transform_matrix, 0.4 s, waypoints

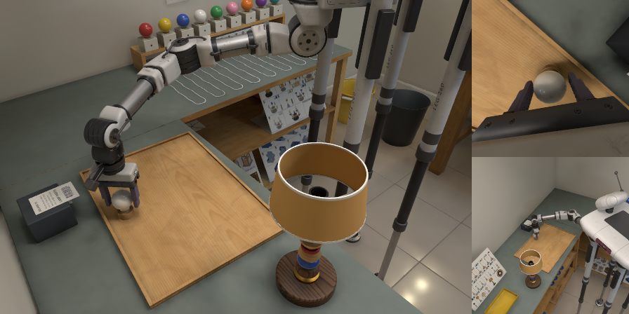R 803 262 60, 0 1 -100, 97 -22 0, 68. Base. Camera 580 1016 762, -10 -78 -61, -99 14 -3
matrix: 0.225 0.974 0.004 0.803 0.974 -0.225 0.008 0.262 0.008 0.002 -1.000 0.060; gripper: 0.068
base: 0.000 0.000 0.000

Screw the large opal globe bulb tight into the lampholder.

matrix: 0.239 0.971 0.003 0.803 0.971 -0.239 0.008 0.262 0.008 0.001 -1.000 0.059; gripper: 0.046
base: -0.001 0.000 0.000
